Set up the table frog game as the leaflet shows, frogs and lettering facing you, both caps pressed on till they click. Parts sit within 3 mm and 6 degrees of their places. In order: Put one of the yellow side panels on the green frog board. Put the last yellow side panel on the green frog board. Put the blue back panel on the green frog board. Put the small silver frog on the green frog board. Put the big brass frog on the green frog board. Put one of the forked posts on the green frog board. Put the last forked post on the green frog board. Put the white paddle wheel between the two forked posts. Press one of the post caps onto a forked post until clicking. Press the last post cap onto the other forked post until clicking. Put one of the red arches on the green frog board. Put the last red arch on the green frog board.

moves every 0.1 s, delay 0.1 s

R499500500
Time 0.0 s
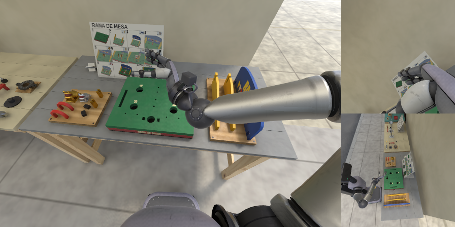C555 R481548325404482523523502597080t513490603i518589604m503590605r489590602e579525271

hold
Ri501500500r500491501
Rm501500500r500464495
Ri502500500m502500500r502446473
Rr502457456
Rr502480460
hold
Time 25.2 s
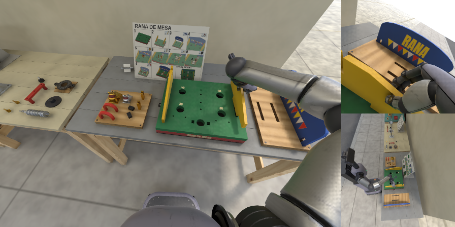C555 R581606359504593537599501486007t513528604i520548605m506549605r491536547e587548280

R499504497503501500500
R499505496503500500500
R499505496504500499500
R498506496504500499500
R498506496504500499500
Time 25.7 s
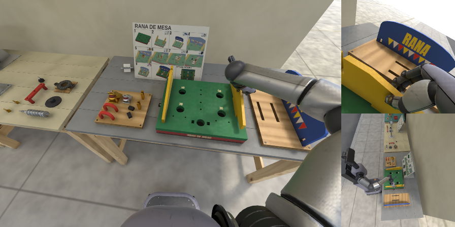C555 R581608358505591541599501486007t513528604i520548605m505548605r491536547e588548279

R498506495503500500500
R498504496503501500500
R499502497
hold
hold
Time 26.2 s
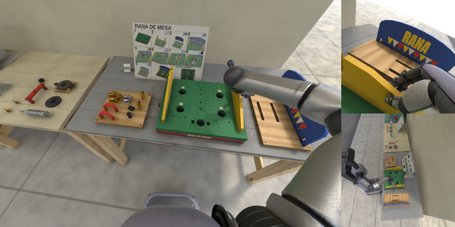C555 R581610357505590544599501485007t513528604i520548605m505549605r491536547e589549278

hold
Rt501510497i499496499m500495498
R499498499t500503499i500499499m500498499
R499497499t500499500i500501500m500501500
R499495499t500498500i500502500m500502500
R499486497t500497500i500503500m500503500
R500476494t500496500i500504500m500504500
R508467491t500493500i500508500m500508500r500499504
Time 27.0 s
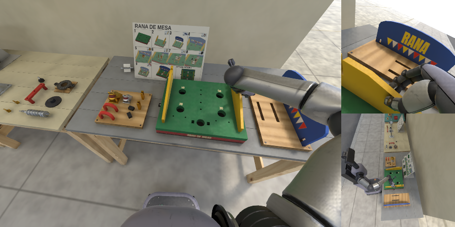C555 R581607357505589544599501485014t513525605i520552605m506552605r491536547e589548277

R520462489499499500500t500495500e514493479
R536464489r500499505e519497473
R550469489498499500500r500499504e521502471
R560475490498500500500r500499504e520505472
R564480491498500500500
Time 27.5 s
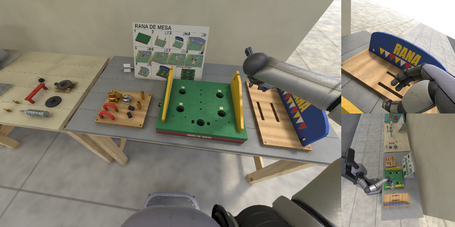C555 R595594353505590543599501486026t513520604i520558605m506559605r491534554e596546267

R567484491498500499500
R567487492498500499500r500500501
R568491492498500499500
R569492493498500500500
R569496493498499500500
